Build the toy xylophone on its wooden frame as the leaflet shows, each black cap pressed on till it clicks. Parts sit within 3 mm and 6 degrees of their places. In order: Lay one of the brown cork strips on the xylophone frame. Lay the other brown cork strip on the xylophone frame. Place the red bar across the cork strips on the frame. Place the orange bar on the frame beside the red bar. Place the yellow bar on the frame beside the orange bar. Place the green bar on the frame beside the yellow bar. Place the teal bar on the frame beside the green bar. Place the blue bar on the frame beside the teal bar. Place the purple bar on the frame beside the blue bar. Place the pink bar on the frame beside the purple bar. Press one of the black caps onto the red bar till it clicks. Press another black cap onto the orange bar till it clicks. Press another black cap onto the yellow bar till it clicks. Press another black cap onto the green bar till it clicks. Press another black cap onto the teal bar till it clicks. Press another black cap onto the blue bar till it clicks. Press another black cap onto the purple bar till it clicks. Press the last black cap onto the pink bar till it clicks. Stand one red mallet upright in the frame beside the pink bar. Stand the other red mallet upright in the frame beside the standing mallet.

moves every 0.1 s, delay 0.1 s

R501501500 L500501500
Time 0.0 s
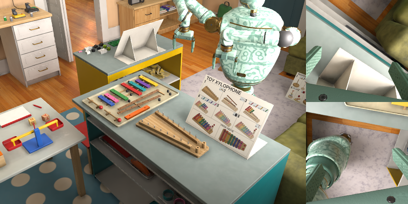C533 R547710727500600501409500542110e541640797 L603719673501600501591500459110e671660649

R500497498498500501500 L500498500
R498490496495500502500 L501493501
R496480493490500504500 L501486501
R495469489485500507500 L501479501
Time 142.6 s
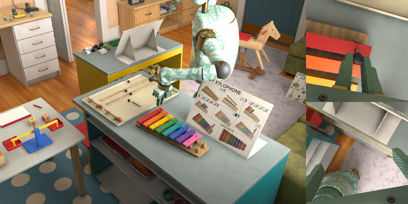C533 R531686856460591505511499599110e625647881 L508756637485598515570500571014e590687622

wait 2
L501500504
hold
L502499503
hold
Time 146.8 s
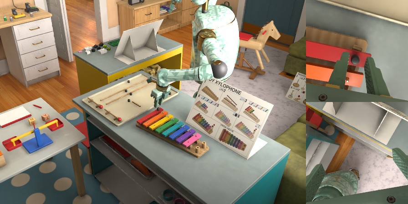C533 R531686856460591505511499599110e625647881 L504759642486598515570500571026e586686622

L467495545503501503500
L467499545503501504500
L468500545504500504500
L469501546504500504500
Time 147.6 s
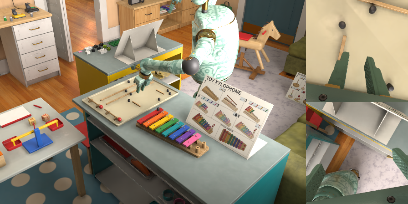C533 R531686856460591505511499599110e625647881 L479757677478595523571499570026e551684628

L478502551504500504500
L481502553504501504500
L482501554504501504500
L485501554503500504500
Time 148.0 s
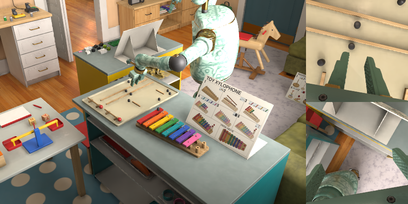C533 R531686856460591505511499599110e625647881 L467758700473592529572499570026e535684637

L486502555503500504500e472507526
L488503555504501504500
L488505554504501503500
L489509552503500503500
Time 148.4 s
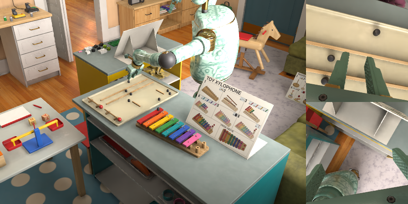C533 R531686856460591505511499599110e625647881 L461758723469589534572499569026e521686649

L490513549502500503500
L493516537
L497519522501500501500
L500515510
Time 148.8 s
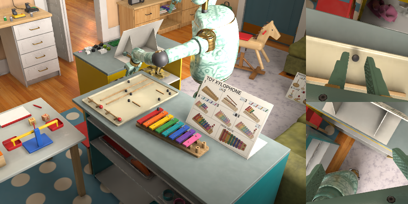C533 R531686856460592505511499599110e625647881 L457764740466587536572500569026e512691663

hold
hold
R504501505
L502501501
hold
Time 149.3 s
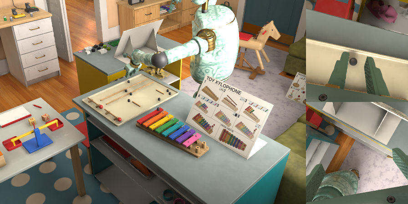C533 R531686856460591505511499599110e625647881 L456766741466587536572499569026e511694666

L502503501
L502508501
L502514500
L503520500
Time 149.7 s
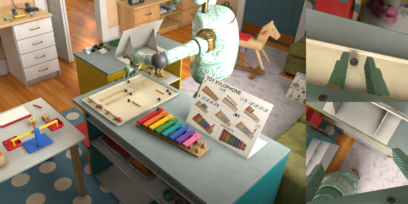C533 R531686856460591505511499599110e625647881 L456768741466587537572499569026e511694666

L503520500
L503517501
L503511501e502505497
L503506501
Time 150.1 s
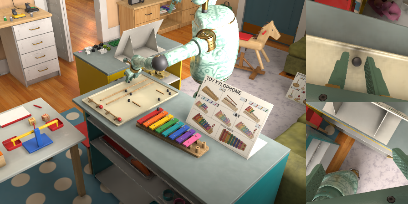C533 R531686856460591505511499599110e625647881 L456775741466587536572499569026e512699667

hold
hold
L503500502499501500474
hold
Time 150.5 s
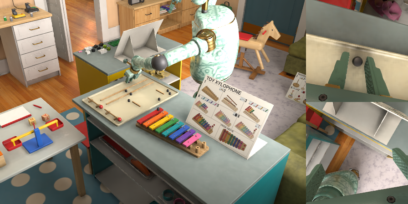C533 R531686856460591505511499599110e625647881 L456776740466587536572500569026e511699667

hold
hold
L503500501
L503490501
L503478501
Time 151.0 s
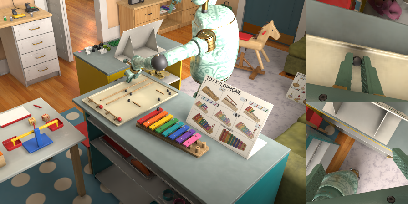C533 R531686856460591505511499599110e625647881 L456776740466587536573500569015e511698667

L506467492500499499500
L510462481
L514468467500498500500
L517479456500497500500
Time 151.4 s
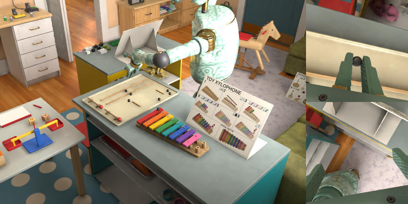C533 R531686856460591505511499599110e625647881 L458762735465587536572500569015e513691661

L519489450500497499500
L520494448499496499500
L521498448499496499500e542496461
L522499448499496499500e543495465
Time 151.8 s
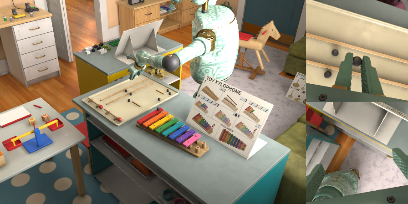C533 R531686856460591505511499599110e625647881 L465757713463586534568500573015e526687644

L522500448499496499500
L524500448499496500500
L526500449500496500500
L528500451500496499500
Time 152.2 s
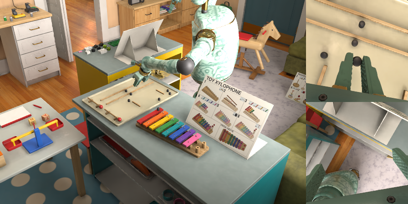C533 R531686856460591505511499599110e625647881 L473756691461586532564500577015e544685631

L530500452500496499500
L531500453499496499500
L533500454499496500500
L534500455500496500500
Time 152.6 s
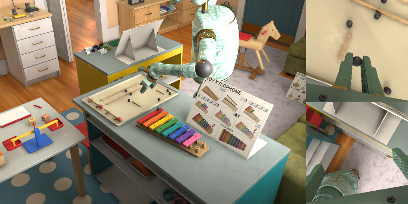C533 R531686856460591505511499599110e625647881 L484755670460587530559500581015e567685623

L536499457500496499500
L536499458499496499500e542500501
L537500459499496499500
L538500459500496500500
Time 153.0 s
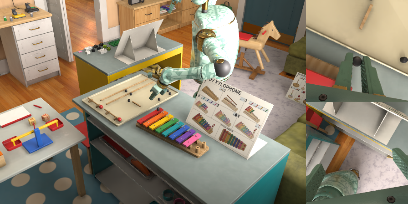C533 R531686856460591505511499599110e625647881 L498754650458587527554500584015e590684622

L538501460500497500500
L535501462500498500500
L529504469500498499500e511505504
L522506478
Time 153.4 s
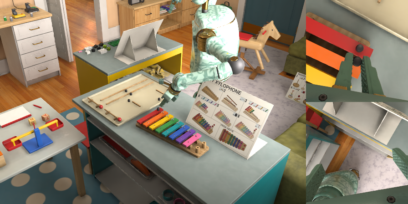C533 R531686856460591505511499599110e625647881 L513754633456586525550500586015e608683627

L512505489
hold
L502501502
hold
